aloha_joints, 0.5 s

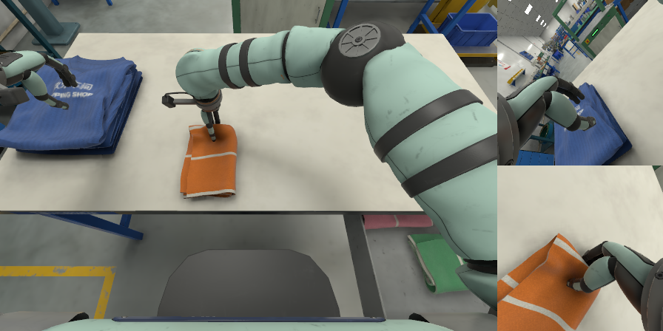R joints 107 8 -104 58 124 -78 90, 500 100 818, -50 -7 -86, 87 0 -50, 18, tips 12 21 105, 17 53 105, 3 51 106. L joints 20 66 16 130 89 -105 68, 468 361 1000, 17 -1 -98, -98 0 -17, 38, tips 13 -14 104, 18 -64 105, 4 -65 105. Torso joints 199. Base. Head 0 53. Camera 158 3 1298, 45 0 -89, 0 -100 0
[0.357, 1.148, 0.280, 2.263, 1.557, -1.834, 1.180, 0.47, 0.013, -0.014, 0.104, 0.018, -0.064, 0.105, 0.004, -0.065, 0.105, 1.872, 0.132, -1.815, 1.018, 2.168, -1.358, 1.578, 0.22, 0.012, 0.021, 0.105, 0.017, 0.053, 0.105, 0.003, 0.051, 0.106, 0.199, 0.000, 0.000, 0.000, 0.002, 0.918]

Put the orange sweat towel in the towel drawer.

[0.358, 1.150, 0.281, 2.264, 1.560, -1.835, 1.181, 0.48, 0.012, -0.014, 0.104, 0.018, -0.064, 0.105, 0.004, -0.065, 0.105, 1.891, 0.140, -1.824, 1.043, 2.181, -1.351, 1.588, 0.00, 0.013, 0.026, 0.104, 0.017, 0.044, 0.106, 0.003, 0.041, 0.105, 0.198, 0.000, 0.000, 0.000, 0.001, 0.918]
